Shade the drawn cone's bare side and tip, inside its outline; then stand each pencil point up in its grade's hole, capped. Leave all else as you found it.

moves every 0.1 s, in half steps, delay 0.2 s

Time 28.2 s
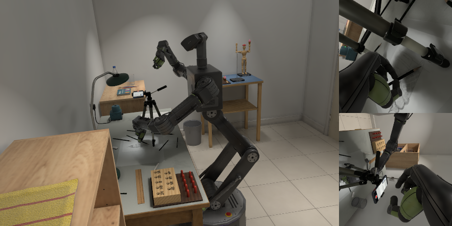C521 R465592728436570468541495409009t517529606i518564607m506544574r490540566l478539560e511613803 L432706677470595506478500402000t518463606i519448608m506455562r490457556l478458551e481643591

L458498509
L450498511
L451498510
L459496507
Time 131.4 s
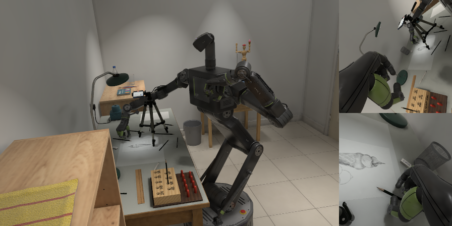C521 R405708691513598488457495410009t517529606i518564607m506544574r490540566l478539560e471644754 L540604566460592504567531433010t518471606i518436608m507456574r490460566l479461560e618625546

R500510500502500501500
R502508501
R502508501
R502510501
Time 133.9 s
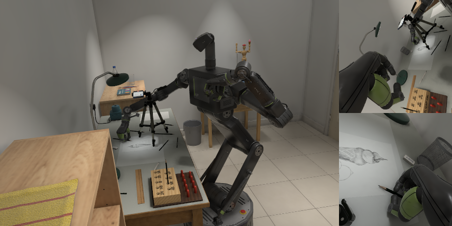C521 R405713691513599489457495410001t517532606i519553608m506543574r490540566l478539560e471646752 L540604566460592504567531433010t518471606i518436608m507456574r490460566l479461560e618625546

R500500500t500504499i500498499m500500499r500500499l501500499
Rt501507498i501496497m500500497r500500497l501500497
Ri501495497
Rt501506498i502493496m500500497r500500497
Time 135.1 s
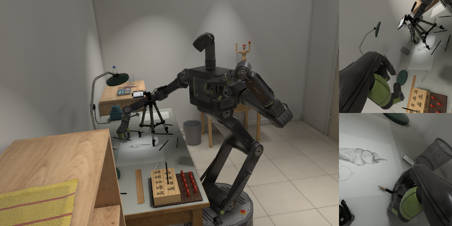C521 R405711691512599489457495410000t518535606i520550608m507544566r490540559l478541553e471645753 L540604566460592504567531433010t518471606i518436608m507456574r490460566l479461560e618625546

R521442548489500495500
R534440576484502492500m500500499r500501499l500500499
R544444592478502490500
R548450594477502489500
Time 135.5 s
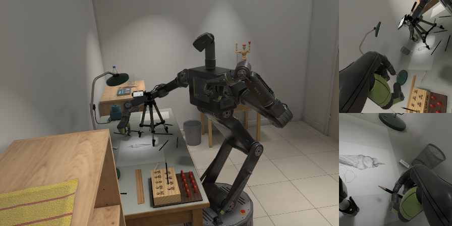C521 R409701698515597483456491410000t518535606i520550608m507545564r490541558l478541552e476637763 L540604566460592504567531433010t518471606i518436608m507456574r490460566l479461560e618625546

R546456589477502489500r499501499e534430550
R542462578478500490500e523440535
R539468567480500490500e528476525
R542470569479500488500e544520519
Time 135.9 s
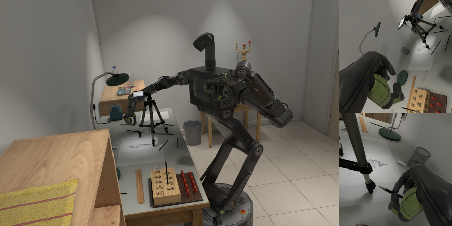C521 R419691719522592467453480414000t518535606i520550608m507545563r490542557l478541551e484623774 L540604567460592504567532433010t518471606i518436608m507456574r490460566l479461560e618625546

R554466586474498485500e557552514
R568462595469498481500e561564507
R584458585466496475500e551548505
R594456559464492469500e546524506
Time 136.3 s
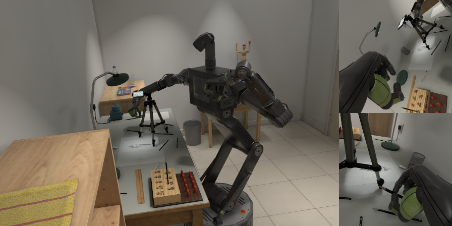C521 R428684733527584454451471418000t518535606i520550608m507545563r490542556l478541551e492627777 L540604567460592504567531433010t518471606i518436608m507456574r490460566l479461560e618625546

R601456520464490465500e553516510
R604456486465490463500e569526509
R606456460469490463500e585544499
R603460443475492464500e596552489
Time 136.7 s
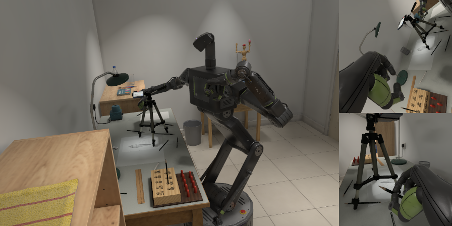C521 R451672745546559434446459426000t518535606i520550608m507545563r490542556l478541551e509636779 L540604567460592503567531433010t518471606i518436608m507456574r490460566l479461560e618625546

R600462435479494465500e601552480
R596462431481496466500e602554469
R594464425483498465500e603548461
R592466420485500466500e601544451
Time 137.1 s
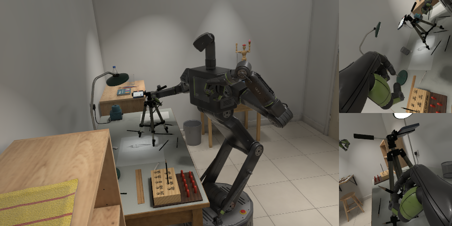C521 R473662732561532428440460431000t518535606i520550608m507545563r490542556l478541551e530647775 L540604567460592503567531433010t518471606i518436608m507456574r490460566l479461560e618625546

R587468415487500467500e598538445
R580472408487500467500e593534436
R574478398490500466500e586536424
R564484391491498469500e577530424
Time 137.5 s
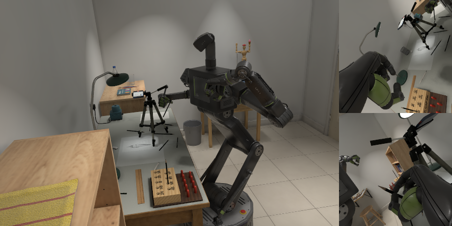C521 R493653715566509426431468435000t518535606i520550608m507545563r490542556l478541551e551655764 L540604567460592503567531433010t518471606i518436608m507456574r490460566l479461560e618625546

R552490383493498472500e558510448
R539496377497498474500e542502464
R527504375499498475500e520510472
R514510374500498478500e491518487
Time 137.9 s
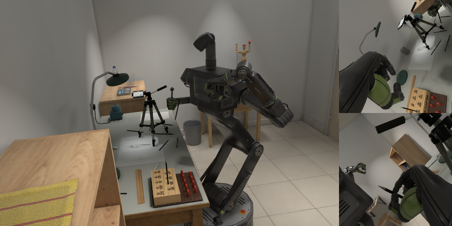C521 R505649694567492426427478436000t518535606i520550608m507545563r490542556l478541551e562658753 L541604566460592504567532433010t518471606i518436608m507456574r490460566l479461560e618625546

R502516372502498481500e465532494
R491522371504498487500e442546487
R481528373505498489500e431558469
R476530380507498490500e432560452
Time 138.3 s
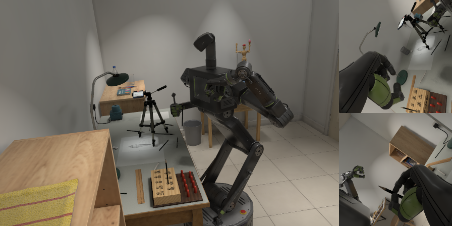C521 R509650667567480428426489434000t518535606i520551608m507545563r490542556l478541551e561662750 L541604566460592504567532433010t518471606i518436608m507456574r490460566l479461560e618625546

R473528394508498493500e438556444
R475526413507498495500e446544445
R478520434505498498500e453530460
R483514456504498500500e459518478
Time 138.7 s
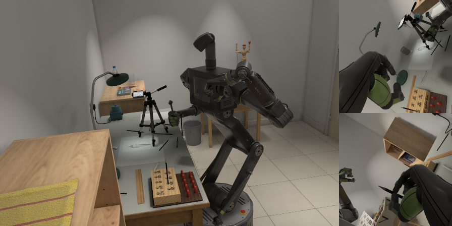C521 R504655642567476430427497432000t518535606i520551608m507545563r490542556l478541551e546674741 L540604566460592504567532433010t518471606i518436608m507456574r490460566l479461560e618625546

R491508478503500499500e477508493
hold
hold
hold
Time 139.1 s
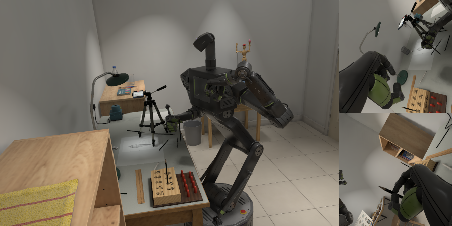C521 R501659632568477430428500430000t518535606i520551608m507545563r490542556l478541551e538679735 L540604566460592504567532433010t518471606i518436608m507456574r490460566l479461560e618625546

hold
hold
R495500502
hold
hold
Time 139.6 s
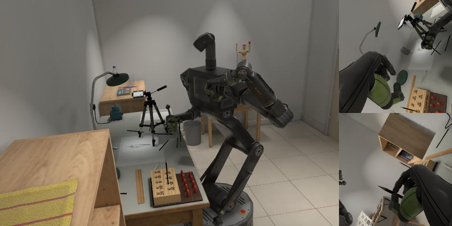C521 R501659632568477430428500431000t518535606i520551608m507545563r490542556l478541551e538679735 L540604566460592504567532433010t518471606i518436608m507456574r490460566l479461560e618625546

R497500501
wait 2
B498505503
B494516510
B489528518
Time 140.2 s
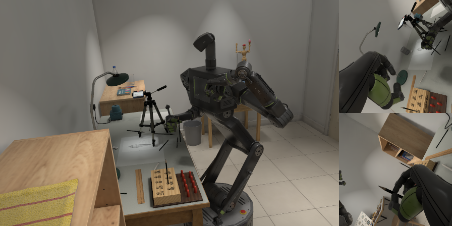C521 R501659631568477430428500430000t518535606i520551608m507545563r490542556l478541551e539679735 L541604566460592503567531433010t518471606i518436608m507456574r490460566l479461560e619625546

B484539526
B481547531
B480552533
B479552533
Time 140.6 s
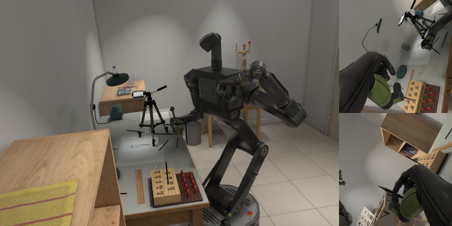C521 R517659617573477435434500425000t518535606i520551608m507545563r490542556l478541551e547679723 L561604554460592501572531438010t518471606i518436608m507456574r490460566l479461560e641625541

B480548531
B483541527
B488532521
B492521514
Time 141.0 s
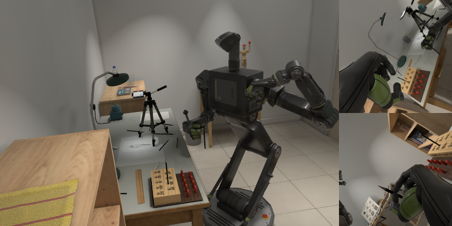C521 R541659599579477442441500419000t518535606i520551608m507545563r490542556l478541551e560679708 L591604541460592497577532445010t518471606i518436608m507456574r490460566l479461560e670625535

B498509507
B508503508
B523505517
B537511530
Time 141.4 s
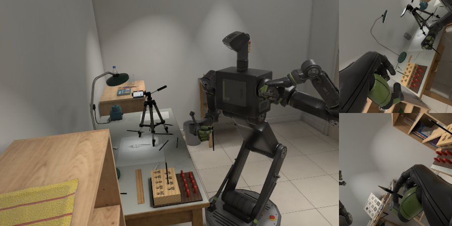C521 R547659594580477445443500418000t518535606i520551608m507545563r490542556l478541551e563679704 L599604538460592496579532447010t518471606i518436608m507456574r490460566l479461560e679624534

B547515539
B551517543
B550517541
B543515535
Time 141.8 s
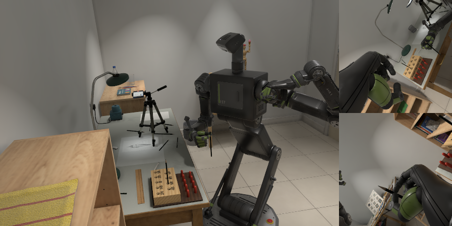C521 R540659570586477454453500412000t518535606i520551608m507545563r490542556l478541551e545679681 L598605520461592491584531457010t518471606i518436608m507456574r490460566l479461560e679625526

B531510526
B516505514
hold
hold
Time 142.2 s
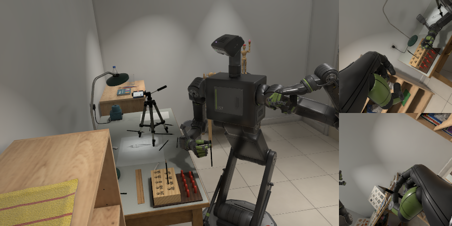C521 R539659552589477461460500408000t518535606i520551608m507545563r490542556l478541551e534679664 L601605507462592489588532464010t518471606i518436608m507456574r490460566l479461560e681625520

hold
hold
hold
hold
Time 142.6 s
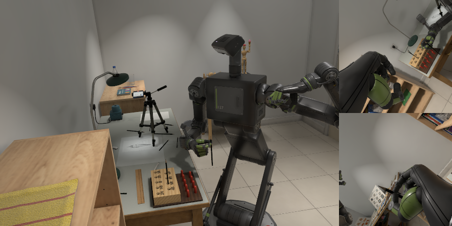C521 R540659555589477461460499408000t518535606i520551608m507545563r490542556l478541551e535679664 L601604510462592488587532463010t518471606i518436608m507456574r490460566l479461560e681625520

hold
hold
R493498501
R468496498
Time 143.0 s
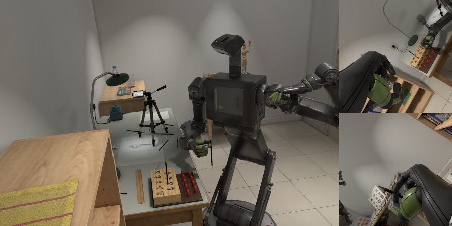C521 R539659554589477461460500408000t518535606i520551608m507545563r490542556l478541551e535679664 L601604509462592488588532463010t518471606i518436608m507456574r490460566l479461560e681625520

R436494494
R404494492
R385492489
R378490490
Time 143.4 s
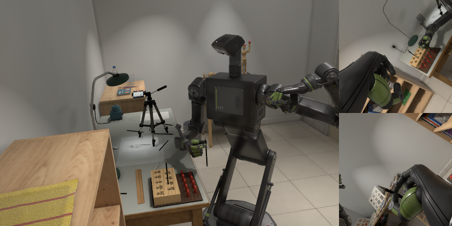C521 R530658553589477461460500408000t518535606i520551608m507545563r490542556l478541551e530680662 L601604509462592488588532463010t518471606i518436608m507456574r490460566l479461560e681625520

R378488490
R378488490500502500500
R378488490
R379490493
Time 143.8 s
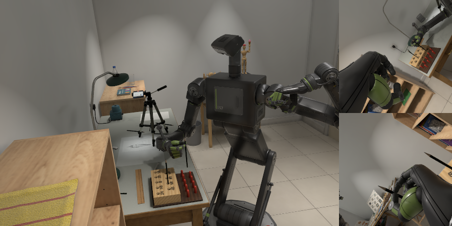C521 R501656551589477462461500408000t518535606i520551608m507545563r490542556l478541551e510680653 L601604509462592488588532463010t518471606i518436608m507456574r490460566l479461560e681625520

R386494492
R418510485
R457528479
R499536479
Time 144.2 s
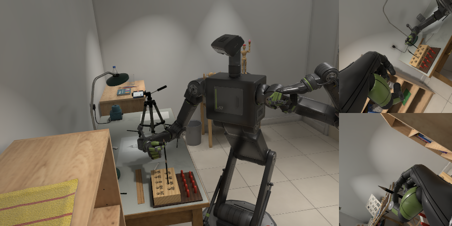C521 R478656549590477462461500408000t518535606i520551608m507545563r490542556l478541551e496676644 L601604509462592488588532463010t518471606i518436608m507456574r490460566l479461560e681625520

R523530484
R521516493
R509504500
hold
